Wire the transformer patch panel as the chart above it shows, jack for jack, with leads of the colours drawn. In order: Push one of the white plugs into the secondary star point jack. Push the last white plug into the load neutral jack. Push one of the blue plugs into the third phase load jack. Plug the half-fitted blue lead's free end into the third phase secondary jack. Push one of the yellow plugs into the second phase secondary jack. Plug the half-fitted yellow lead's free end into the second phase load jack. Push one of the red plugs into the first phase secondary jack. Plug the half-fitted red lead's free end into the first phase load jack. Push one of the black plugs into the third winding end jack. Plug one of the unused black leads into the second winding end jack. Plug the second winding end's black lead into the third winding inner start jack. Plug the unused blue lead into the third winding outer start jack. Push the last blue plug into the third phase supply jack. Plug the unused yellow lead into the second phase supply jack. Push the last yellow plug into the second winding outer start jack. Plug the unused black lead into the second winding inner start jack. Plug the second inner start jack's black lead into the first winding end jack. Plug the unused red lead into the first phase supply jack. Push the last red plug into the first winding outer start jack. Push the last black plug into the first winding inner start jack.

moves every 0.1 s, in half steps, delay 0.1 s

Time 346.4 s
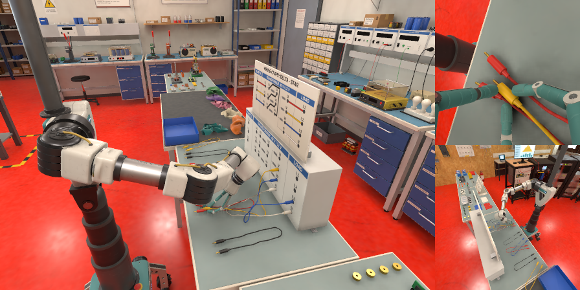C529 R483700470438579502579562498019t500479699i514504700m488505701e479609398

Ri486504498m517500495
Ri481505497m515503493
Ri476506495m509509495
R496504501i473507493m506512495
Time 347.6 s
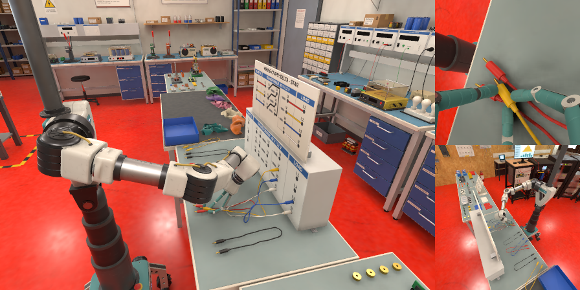C529 R483700470438579502579562498019t500479699i508507699m486508701e479609398

Ri476487488m526489489
Ri473488487m523491489
Ri473494488m522493490
Ri478506493m522495492
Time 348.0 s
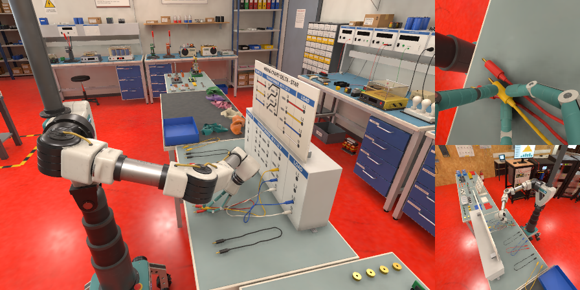C529 R482701470438579502579562497015t500479699i509495696m490503700e479610398

Ri486515499m523490491
Ri502519506m513487493
Ri492498496m513492492
hold
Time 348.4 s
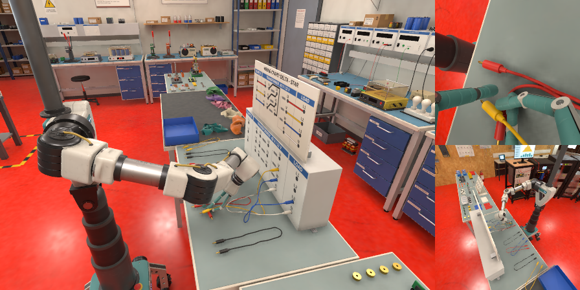C529 R482701470438579502579562497013t500479699i491495690m506504696e479610398

hold
hold
Rm505495497
R498496501
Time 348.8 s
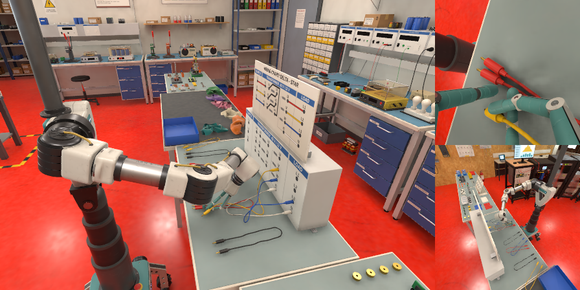C529 R482701470438579502579562498023t500479699i484489685m513500691e479610398

R498486501
R498472501
R498454500e507472489
R496444499
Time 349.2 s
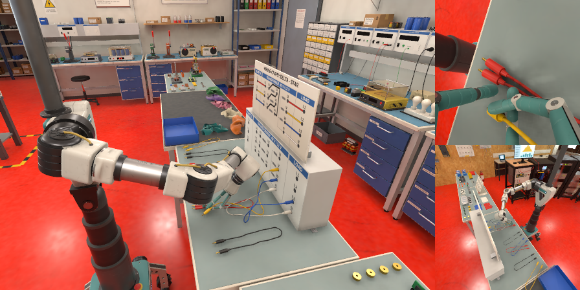C529 R482700470438579502579562497023t500479699i484488685m514500691e479609397

R496456501
R496474501
hold
hold
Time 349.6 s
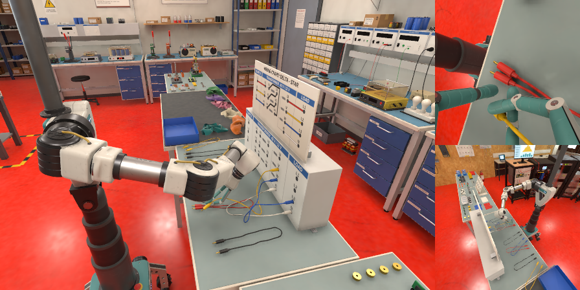C529 R482693470438579502579562498024t500479699i484488685m514500691e480605395

hold
R500476502t500505500i530520514m474510508
R502454500500500498500t500499500i534523514m469513508
R514426501499500496500t500496500i530520511m473510506
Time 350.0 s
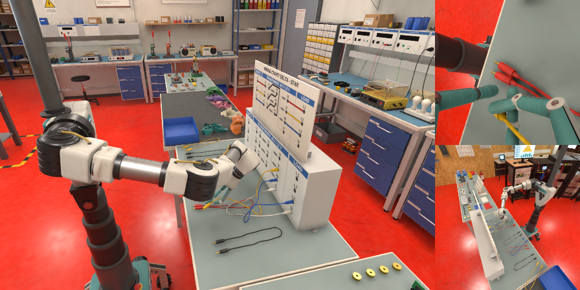C529 R482692470438579502579562497014t500481699i490492689m508503694e480604395

R529406501500500492500t500495500m487502501
R559398502499500487500
R582400500499500481500e510436517
R587414499499500481500e507442520
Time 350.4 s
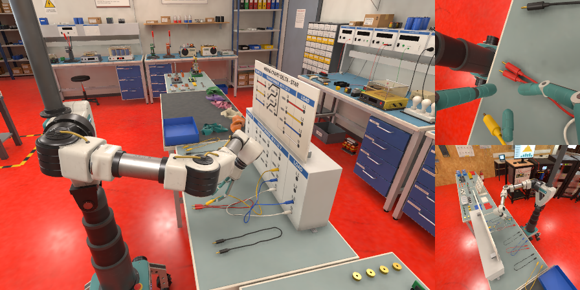C529 R487679470441581502581559498033t500477699i520512700m480512699e481597393

R574432500500500484500e505452520
R548456499499500489500e502474517
hold
hold
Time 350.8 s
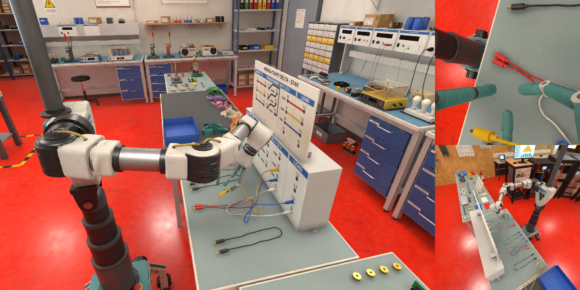C529 R500667470449586502586551497034t500477699i520512700m479512699e482589396

hold
hold
hold
hold
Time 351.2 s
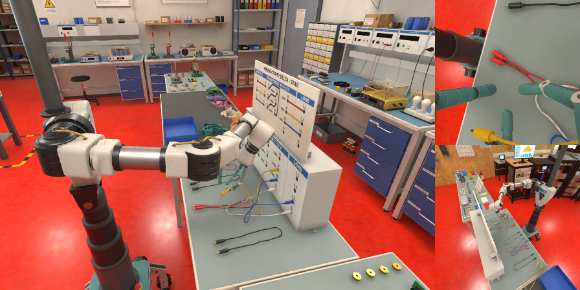C529 R502666470450587501586550497034t500477699i520512700m479512699e482588397

R495502478500492498500t500503500i498498500m502499500
R493508453500482498500t500505499i493496498m506497499
R493516420500470498500t500517495i478487492m521488493
R490520401500462498500t500502500i498499500m502499500
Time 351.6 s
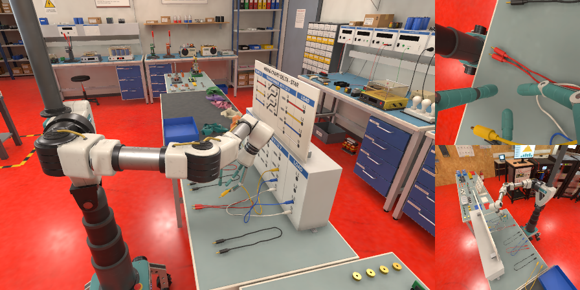C529 R502667467450587500587550500028t500480699i517510699m482510699e482588395

R491522388500458498500t500494502i508505503m494504503e494504435
R489522386500456500500i512507504e491502436
R490522390498458500500m496502501e490502440
R490520399498460501500e489504446
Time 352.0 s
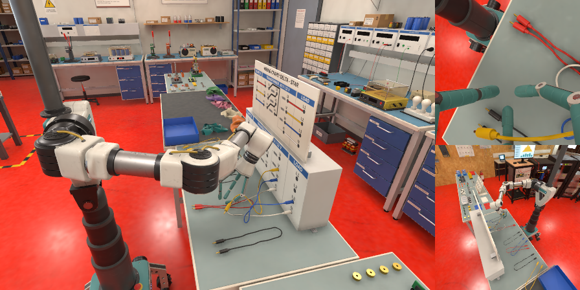C529 R501671449453587489585549520026t500480699i516510699m484510700e481589384

R491518411498466501500
R491512428497472503500
R495508453500482502500
hold
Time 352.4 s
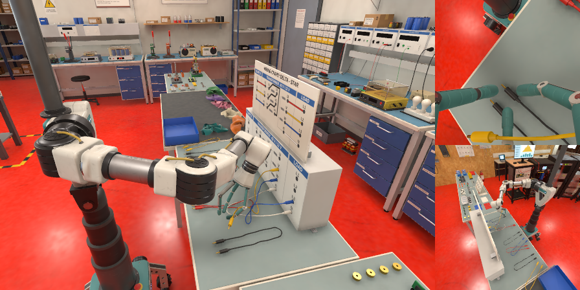C529 R500674432455587479579549536028t500480699i517510699m483510700e479590375

hold
hold
hold
hold
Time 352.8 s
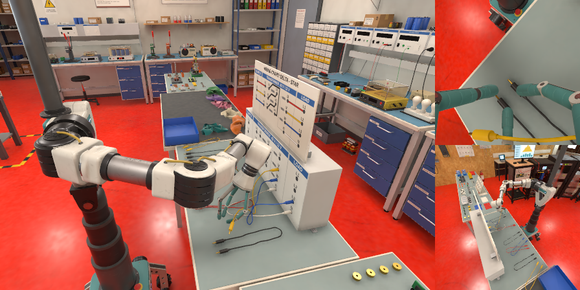C529 R500675429455587478577550539028t500480699i517510699m483510700e479590373

hold
R495492503
R493472511
R490444522501500496500
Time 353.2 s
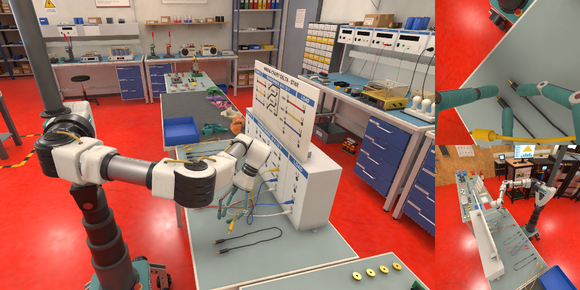C529 R500675429455587478577550539028t500480699i517510699m483510700e479590374

R487410534501500494500e504454507
R483388545501500494500e502424509
R482374549503500495500e502412515
R479372550503500495500e498414516
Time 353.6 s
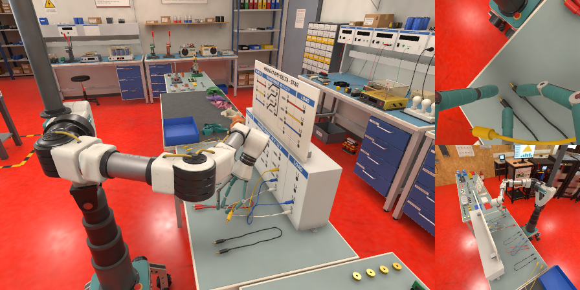C529 R498664434458588478578548540028t500480699i517510699m482510700e479583374

R480376547503500495500e497416520
R483384545503500495500e493420519
R484400539501500494500e493434519
R485418533e494450517
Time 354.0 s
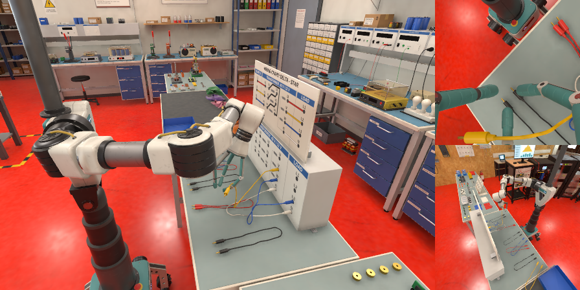C529 R496644442461590480580544541028t500480699i517510699m482510700e479569377

R491446520500500498500
R493470511
hold
hold
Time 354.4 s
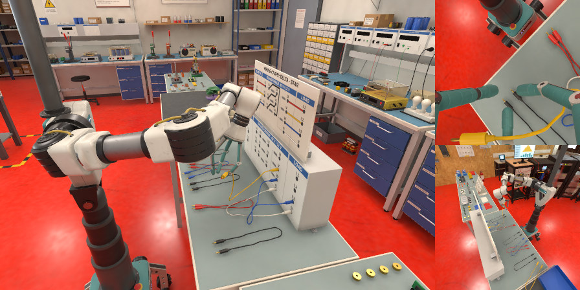C529 R495633446462591480581543541028t500480699i517510699m482510700e478562379

hold
hold
hold
hold
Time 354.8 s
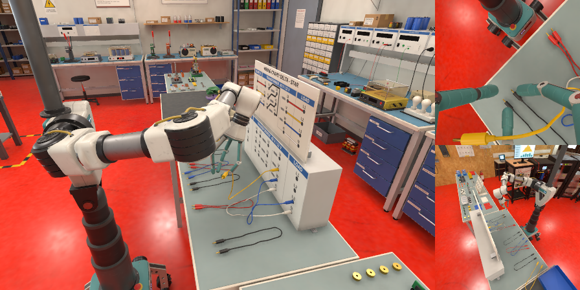C529 R495633446462590481581543541028t500480699i517510699m482510700e478562380

hold
R498506477509488498500
R499514448519474497500
R499524413530456495500
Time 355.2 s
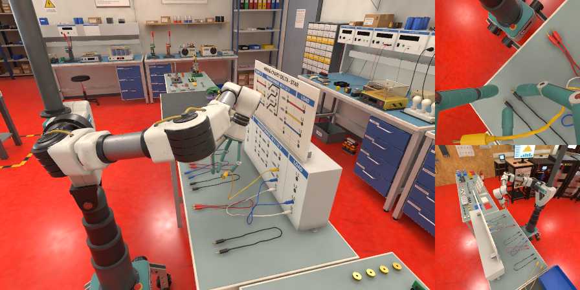C529 R495633445462591481580542543028t500480699i517510699m482510700e478562379

R499530390538444495500
R500536376541432494500e441542349
R499540370543424492500
R498540368544416488500
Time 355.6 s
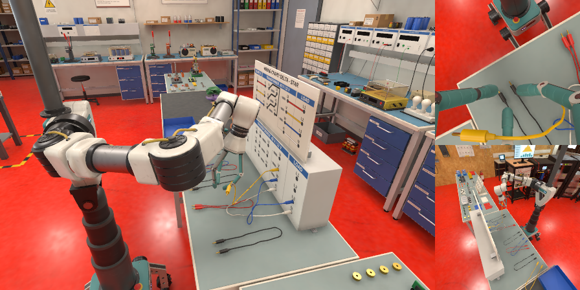C529 R495639430469595489565529570028t500480699i517510699m482510700e472568358

R497540365545410486500
R497540363544404482500
R497542363540398479500
R499542362539394477500
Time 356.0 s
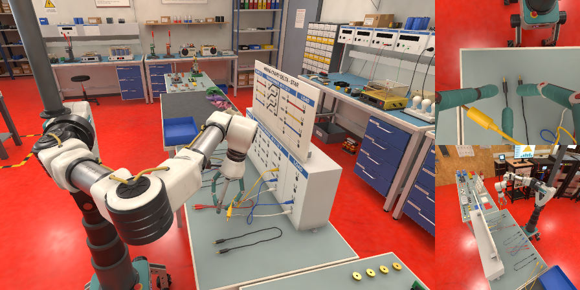C529 R496646408478598502524504597028t500480699i517510699m482510700e457576334

R499542364536390472500
R499542364534386469500
R499540366532382465500
R498540368528380462500
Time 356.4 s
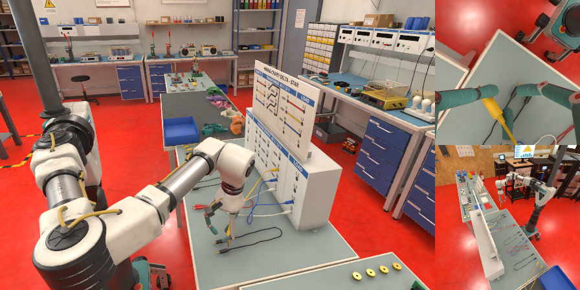C529 R497653386488598514464483592028t500480699i517510699m482510700e436582316

R498540370525380457500
R499540374522380454500
R498538376518382451500m505499499
R498536378515384448500m508499498
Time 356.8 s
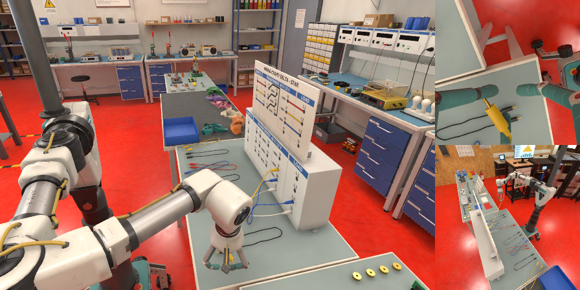C529 R498660366498597525412486546032t500480699i517510699m476511701e417584307

R499534388513390450500m502500500
R499524419508418461500
R497514454504450474500m499500500
R498504483501476488500
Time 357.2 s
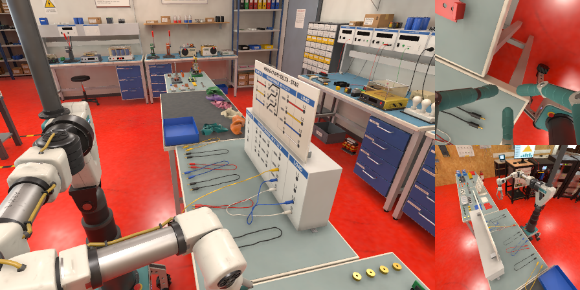C529 R499666348506594534401510487028t500480699i518510699m483510700e406583304

hold
hold
hold
Re496524501
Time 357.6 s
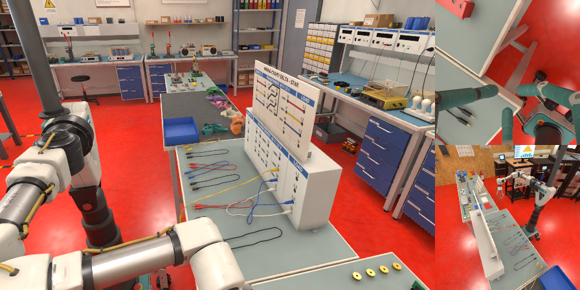C529 R499667345507593536404516477028t500480699i518510699m482510699e404583304

hold
hold
hold
hold
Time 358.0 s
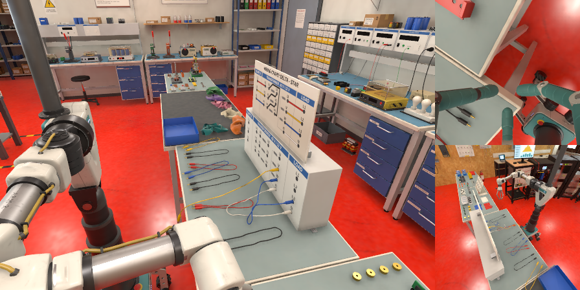C529 R499667345507593535404516477028t500480699i518510699m482510699e404583304

hold
R497496503
hold
hold
